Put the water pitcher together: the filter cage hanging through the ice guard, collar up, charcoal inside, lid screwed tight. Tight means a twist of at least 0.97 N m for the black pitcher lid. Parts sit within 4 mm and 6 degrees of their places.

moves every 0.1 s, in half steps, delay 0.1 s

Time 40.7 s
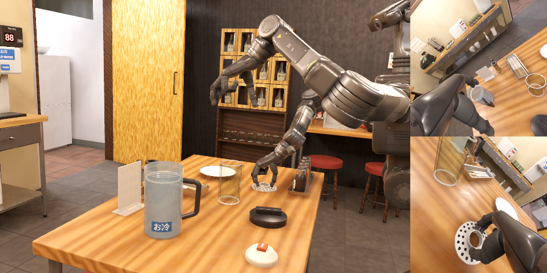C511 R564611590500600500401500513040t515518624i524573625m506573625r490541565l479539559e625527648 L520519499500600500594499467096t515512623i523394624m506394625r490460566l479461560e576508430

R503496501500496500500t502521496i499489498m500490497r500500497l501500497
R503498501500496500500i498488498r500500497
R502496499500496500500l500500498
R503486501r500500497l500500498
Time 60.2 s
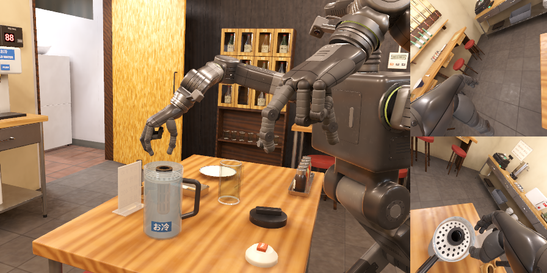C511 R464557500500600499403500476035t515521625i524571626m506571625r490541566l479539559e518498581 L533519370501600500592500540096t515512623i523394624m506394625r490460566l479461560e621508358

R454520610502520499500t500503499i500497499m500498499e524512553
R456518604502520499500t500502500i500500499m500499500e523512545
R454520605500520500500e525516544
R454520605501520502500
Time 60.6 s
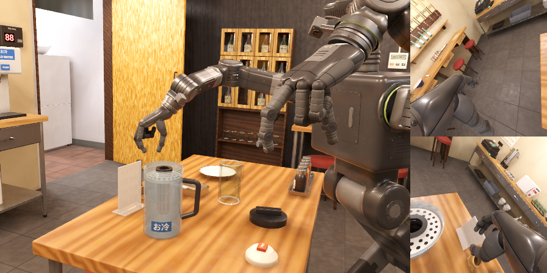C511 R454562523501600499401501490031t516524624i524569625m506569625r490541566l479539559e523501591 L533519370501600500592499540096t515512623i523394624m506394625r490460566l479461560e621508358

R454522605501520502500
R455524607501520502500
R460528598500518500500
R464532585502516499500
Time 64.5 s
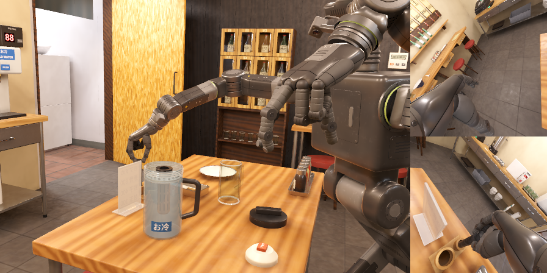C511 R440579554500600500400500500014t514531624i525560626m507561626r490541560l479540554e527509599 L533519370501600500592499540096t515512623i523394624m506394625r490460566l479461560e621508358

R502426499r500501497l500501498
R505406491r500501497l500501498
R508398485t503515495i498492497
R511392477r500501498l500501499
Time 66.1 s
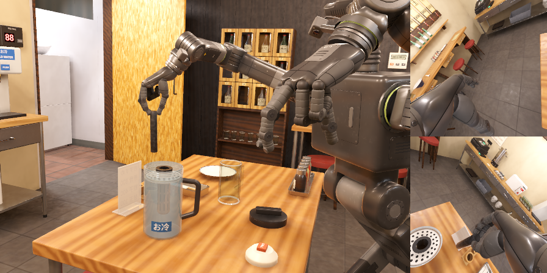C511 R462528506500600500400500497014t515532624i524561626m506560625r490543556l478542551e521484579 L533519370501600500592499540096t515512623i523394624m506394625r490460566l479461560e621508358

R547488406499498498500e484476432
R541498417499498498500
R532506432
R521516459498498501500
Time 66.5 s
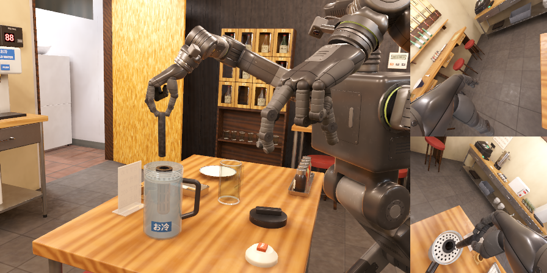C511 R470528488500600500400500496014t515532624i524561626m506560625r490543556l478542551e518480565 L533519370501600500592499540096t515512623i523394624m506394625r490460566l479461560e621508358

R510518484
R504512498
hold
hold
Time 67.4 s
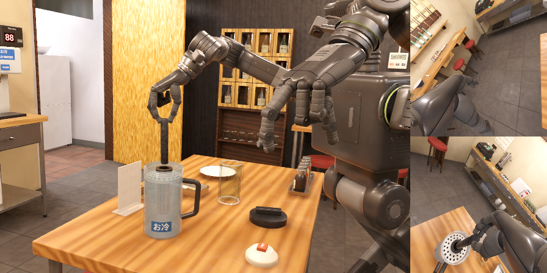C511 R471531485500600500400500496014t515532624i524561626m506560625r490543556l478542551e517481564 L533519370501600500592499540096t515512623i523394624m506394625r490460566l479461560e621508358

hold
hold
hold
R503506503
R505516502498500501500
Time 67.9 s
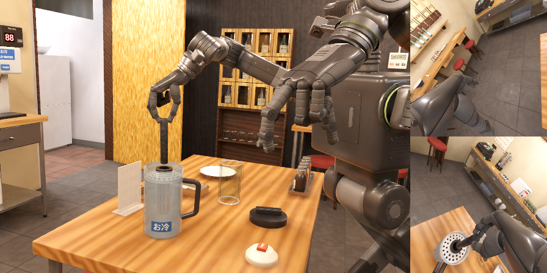C511 R471531486500600500400500496014t515532624i524561626m506560625r490543556l478542551e517481564 L533519370501600500592499540096t515512623i523394624m506394625r490460566l479461560e621508358

R504528505
R502538504497500503500
R502556504
R501570502
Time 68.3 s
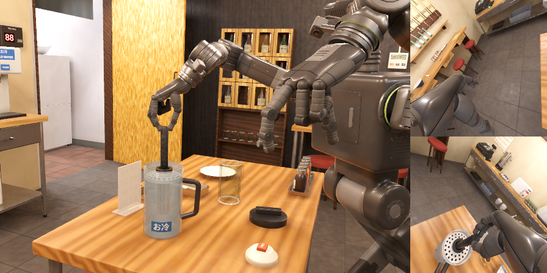C511 R471540486499600498400498496014t515532624i524561626m506560625r490543556l478542551e516485565 L533519370501600500592499540096t515512623i523394624m506394625r490460566l479461560e621508358

R499582503
R499584503
R499574503
R502554504e492522493
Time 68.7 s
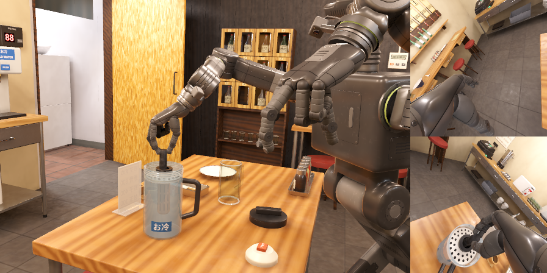C511 R470557486499600498400499496014t515532624i524561626m506560625r490543556l478542551e513493564 L533519370501600500592499540096t515512623i523394624m506394625r490460566l479461560e621508358

R502536504e495514494
R501520502500500500500t501512497i499492498m500494498e497506493
R501512502t500504499i500497499m500498499
R501504502t500499500i500501500m500501500
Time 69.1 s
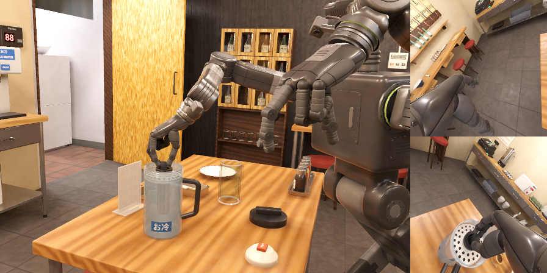C511 R470563486499600499400499496014t515531625i524561626m506560625r490543556l478542551e512495563 L533519370501600500592500540096t515512623i523394624m506394625r490460566l479461560e621508358

R502502504500498500500t500499500i499502500
R502498504500496500500t500499500i499502500m500502500
Rt500498500i500502500m500502500
R501496502t500495500i500506500m500505500r500499501l500499501
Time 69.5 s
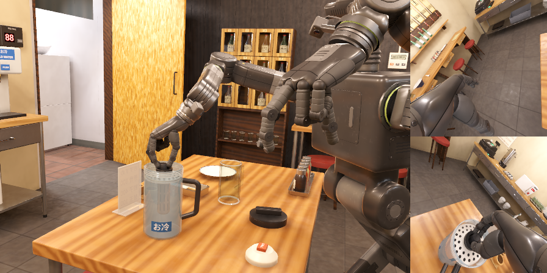C511 R471563486499600499400499494018t515530625i524563626m506563626r490543556l478542551e512495564 L533519370501600500592499540096t515512623i523394624m506394625r490460566l479461560e621508358

R501488502t500495500r500499502
R501480502i500503500r500499505l501498505
R501466502t501500500i500500499r500499504l501499504
R501458502t500501500i500499499r500499507l501499506
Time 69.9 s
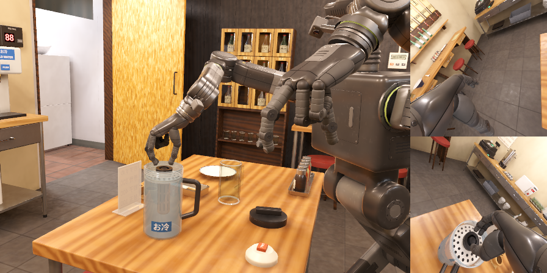C511 R470560486499600499400499494027t515525625i524568626m506567626r490541560l478540555e513493564 L533519370501600500592499540096t515512623i523394624m506394625r490460566l479461560e621508358

R501462502
R502474504t500501500r500499504l500499504
R502486504r500500502
hold
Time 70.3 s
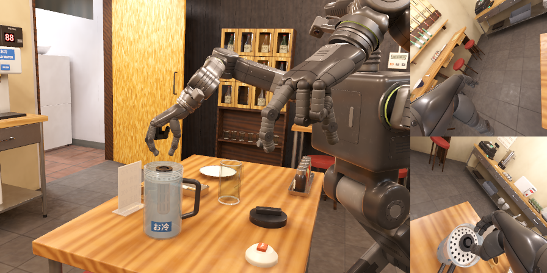C511 R470554486499600499400499494026t515527625i524567625m506567626r490540565l478539559e514491565 L533519370501600500592499540096t515512623i523394624m506394625r490460566l479461560e621508358

hold
hold
R513498505500506500500
R527500512500514500500
R550504517500524500500
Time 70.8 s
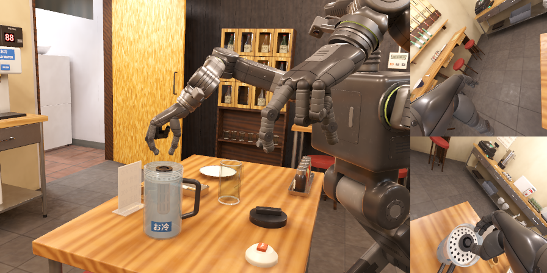C511 R472554486499600499400499497025t515527625i524567625m506567626r490540566l478539560e514490565 L533519370501600500592499540096t515512623i523394624m506394625r490460566l479461560e621508358

R566508524499532498500
R576508526499538498500
R579508527500540500500
R580510525502540499500e498488477
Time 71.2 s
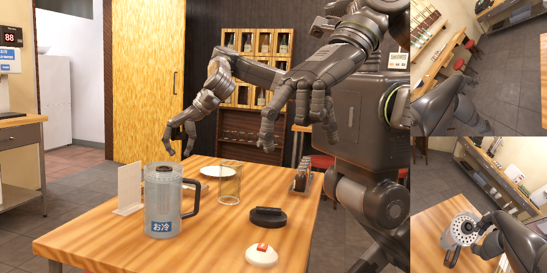C511 R486556491499600498402499520025t515527625i524567625m506567626r490540566l478539560e514489564 L533519370501600500592499540096t515512623i523394624m506394625r490460566l479461560e621508358

R581514526501540497500e498490472
R581526526501540497500
R583540527501540497500
R581548526501540497500e494502450
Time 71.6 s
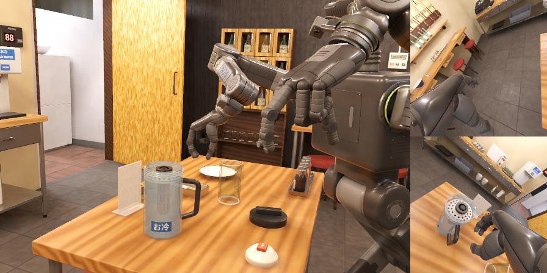C511 R502560496499600499412500547025t515527625i524567625m506567626r490540566l478539560e513489558 L533519370501600500592499540096t515512623i523394624m506394625r490460566l479461560e621508358

R581552526501542497500e493502448
R581550526502542499500e495498443
R583552527502540499500e494510443
R582552528500540500500e494520445
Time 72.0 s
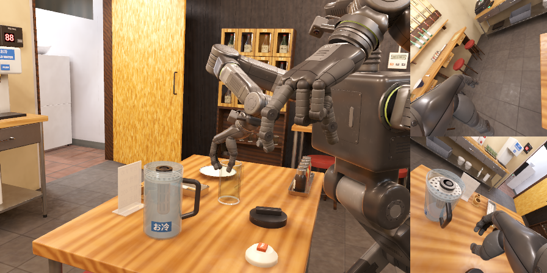C511 R518571501499600499429500571025t515527625i524567625m506567626r490540566l478539560e512490546 L533519370501600500592499540096t515512623i523394624m506394625r490460566l479461560e621508358

R582552528499540498500
R579552527501542497500
R579550527501542497500
R579550527501540497500
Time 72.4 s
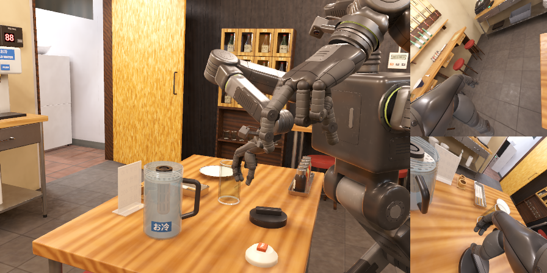C511 R535582506499600500453500588025t515527625i524567625m506567626r490540566l478539560e510499537 L533519370501600500592499540096t515512623i523394624m506394625r490460566l479461560e621509358

R579550527499538498500e496572473
R571554524500536500500e497578479
R560556521500530500500
R536548512499518498500
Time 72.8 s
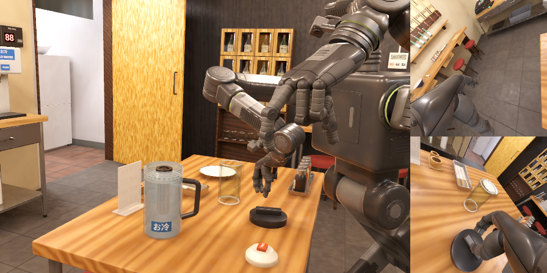C511 R551593511499600500478500597025t515527625i524567625m506567626r490540566l478539560e509514532 L533519370501600500592500540096t515512623i523394624m506394625r490460566l479461560e621508358

R516534506499508498500
R503516503
R501504502
hold
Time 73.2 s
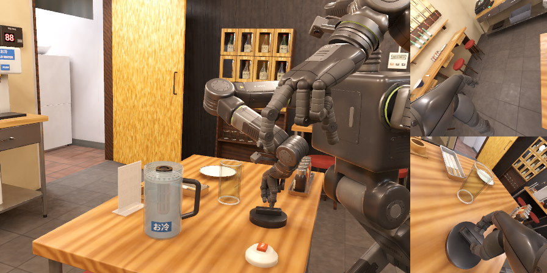C511 R554600512500600500483500599025t515527625i524567625m506567626r490540566l478539560e510519532 L533519370501600500592500540096t515512623i523394624m506394625r490460566l479461560e621508358

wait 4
R498500501
hold
R501500502
hold
hold
R501498502t500498501i500503501
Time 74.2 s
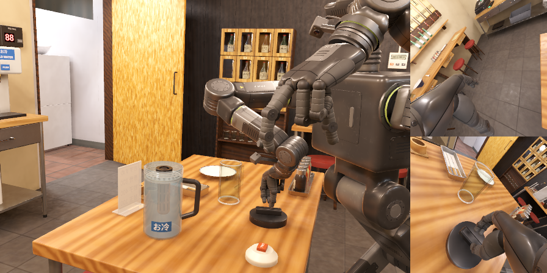C511 R554600512500600500483500599025t515527625i524567625m506567626r490540566l478539560e510519532 L533519370501600500592499540096t515512623i523394624m506394625r490460566l479461560e621508358

Rt500484502i501520500m500511500r500499505l501500501
Rt500462498i500542494m500533498r498509529l501500515
Rt500447486i498549486m499549490r496543548l497521541
Rt499454481i497539484m498549483r496578536l490561539
Ri497521488r498576511l489584507
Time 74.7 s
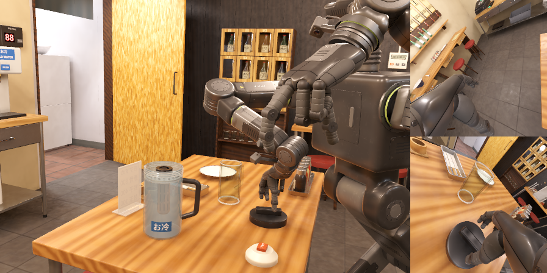C511 R554600512500600500483500599096t515482620i523613617m506607621r487562608l478546591e509519532 L533519370501600500592499540096t515512623i523394624m506394625r490460566l479461560e621508358

Rt500490492i499511493m498515491r501550491l491563485
Rt501496496l499529480
Ri500503498r501508495l501508491
R501504502t500504504i500495505m500495505r501496504l504498502
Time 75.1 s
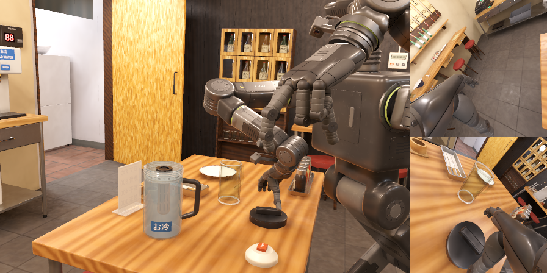C511 R554600512500600500483500599096t515464607i521629608m504630609r487628606l468623586e509519532 L533519370501600500592499540096t515512623i523394624m506394625r490460566l479461560e621508358

R501512502i500494505m500495505r500495504l502497503
R501522502i500494505m500495504r500495504
R501532502t500504503i500495503m500495503r500496503l501498502e503544507
R502538504t500504502e504556514
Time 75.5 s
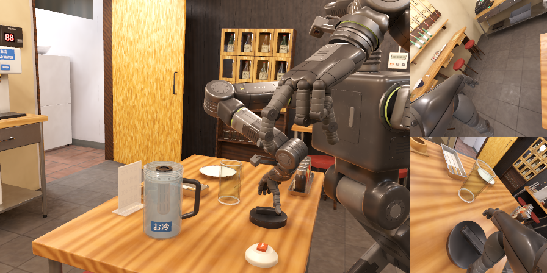C511 R554603512500600500483500599096t515468611i521623613m504624614r487624610l471621588e510523532 L533519370501600500592500540096t515512623i523394624m506394625r490460566l479461560e621508358

R502542504t500503502
R501536502t500500499i500499501m501500500l501499502
R501528502t500505503i500496503m500498501
R501516502t500502502m500496504r500495503l500498502
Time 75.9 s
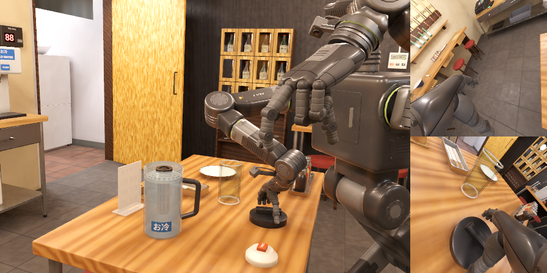C511 R554611512500600500483500599096t515471613i521621615m504621615r488622612l471619590e511530533 L533519370501600500592499540096t515512623i523394624m506394625r490460566l479461560e621508358

R501506502500498500500t500502501i500495503l500496504
R501500502500496500500t501500500i500496503m500496503r500496503
R501498502500494500500t500502501i500496503m500494503r500496503l500496504
R501498502500494500500t500504503i500496503m500494504l501495504
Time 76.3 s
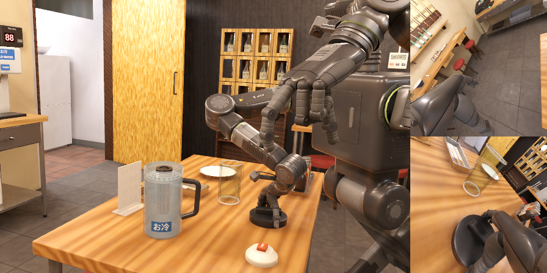C511 R554613512500600500481500598096t515474615i521615619m504617619r488617615l471615594e511531532 L533519370501600500592499540096t515512623i523394624m506394625r490460566l479461560e621508358

R501500502500494500500t500505503i500501499m500495503r500496503l501495504
Rt500503502m500495503r500496503l500495503
R501500502500496500500t500499499i500501499m500494503r500495503l500496503
R501498502500494500500t500505502i500497502m500498500r500495503l500496503 L499504512503500501500t500495501i500509501m500506500
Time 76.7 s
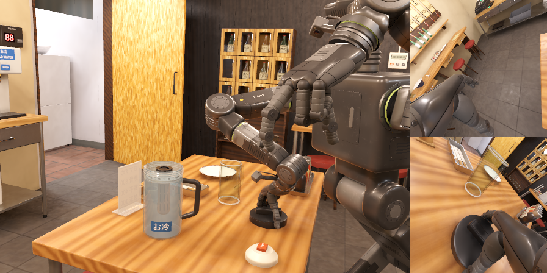C511 R554613512500600500478500598096t515477617i521615618m504611623r488612619l472608599e511531531 L533519370501600500592499540096t515512623i523394624m506394625r490460566l479461560e621508358

R501498502498494501500t500519506i500489504m500495500 L493514528508500503500t500489501i500514501m500511500
R501500502498494501500t500533508i500483505m500492500 L488522541513500505500t500489501i501514500m500512500
Rt500536506i499481505m500488501 L486524546516500506500t500488500i501511500m500512500
R499494503500496500500t499534506i499480506m501485503r500499500l500499501 L484530556519502509500t500488500i500512500m500512500
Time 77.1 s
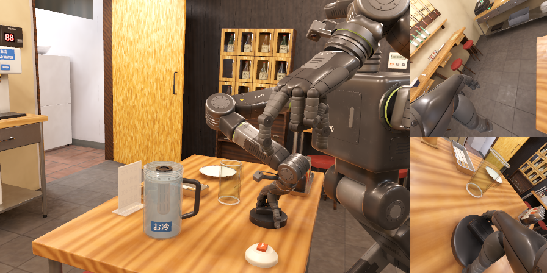C511 R554613512500600500474500597096t516482619i522613619m503611623r488608621l472606601e511531531 L532523376498600507592499540079t515501624i524410625m506405625r490460566l479461560e621510358

R499484503t499534505i499479507m501484503r500493502l500498501 L480542571525502511500t500488500i500513500m500512500
R496464500i499477507m501483503r500492502 L476550582527502512500t500487500i500512500m500512500
R488444497500496500500t498532504 L474552587529500511500t500489500i500512500m500512500
R469430490501488502500 L475554589530500512500t500490500i500505500m500512500
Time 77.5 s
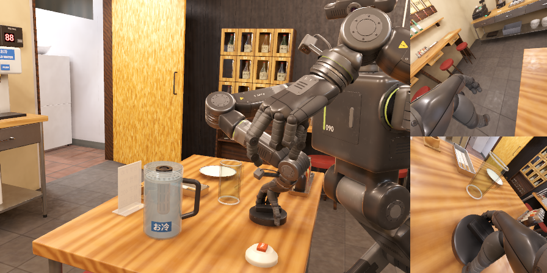C511 R553608512500600500472500596096t517483620i522614619m503612623r487607622l472603603e510526532 L527532391491597524592499539049t515486624i524425625m506421625r490460566l479461560e620513358

R446424483501480502500 L473556590530502512500t500491500i500504500m500505500e496514500
R433422478501474502500 L474556587530502512500t500497500m501504500e489518501
R426424479501472502500e498412525 L474554587530500512500t500497500
R426426479501472502500t496531503i498476506m502482502r502493502e508396516 L475556589530500512500i500502500m500503500l500500499
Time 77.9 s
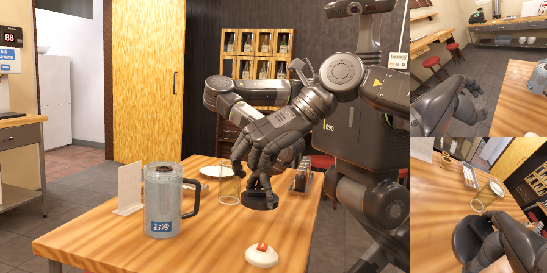C511 R542593508499600500458500591096t517484621i522615619m503613623r487608621l472603603e509509536 L521543410484588544593498538033t515478624i524430625m506429625r490460566l479461560e617518358

R425424475501472502500e512396521 L473554590531502514500t500492498i499505499m500505498r500500497l500500498
R427428476501474502500 L474556587530502512500t500499500i500501500m499500500r499500500l500499500
R425424477502474504500t495529503i498475507m502481503r501491502 L475556589530500512500i500499500m500499500r500500501l500500501
R426426479502472504500 L475556589530500512500r500500501l500500501
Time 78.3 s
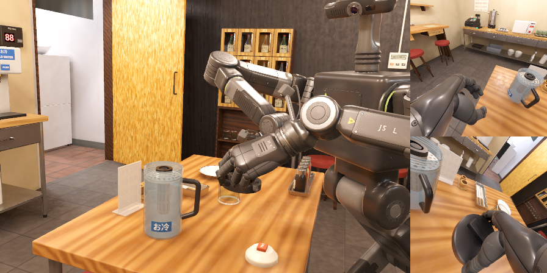C511 R526577503498600501441498581096t517484621i522615619m504613623r488608621l472603603e511492542 L515555428477575562593498536026t515474624i523433625m506432625r490460565l479461559e610526360

R425426477501472502500 L473558590530500512500
R421432477501470502500 L473558590528500513500
R418440474501468502500 L472556588528500513500
R412456472502466504500t494528503i498474507m502480503e511474524 L475556589530500512500
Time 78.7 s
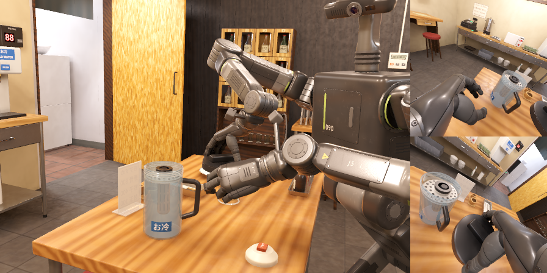C511 R510563498497600501426497567096t517484621i522615619m504613623r487608621l472603603e514483550 L509567448472558576594499535030t515476624i524431625m506431625r490460566l479461560e602544367

R407474470502466504500 L474556587530498512500
R402486470502464504500e496512515 L472558588528498513500
R402496470502464504500e492522515 L472558588526498512500
R408500472502466504500 L473552585520500510500
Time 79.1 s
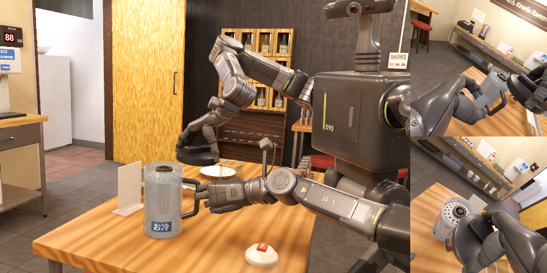C511 R490558491495600502412495546096t516484621i522615619m504613623r487608621l472603603e514484553 L503578466468538587594499535030t515476624i524431625m506431625r490460566l479461560e599567382

R418502474502468504500t494527503i497474507r502491502 L476546577511500506500
R435500479501474502500 L479534558506498504500
R457502487499482503500 L487522539
R479502492499490503500 L494512520
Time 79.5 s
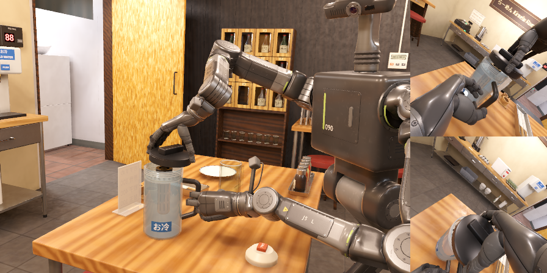C511 R473558486494600502404494527096t515483621i522615619m504613623r488608621l472603603e513486553 L498586481466529590594500535030t515476624i524431625m506431625r490460566l479461560e597578397

R494502496
L501500502
Rt496526503i497474507
hold
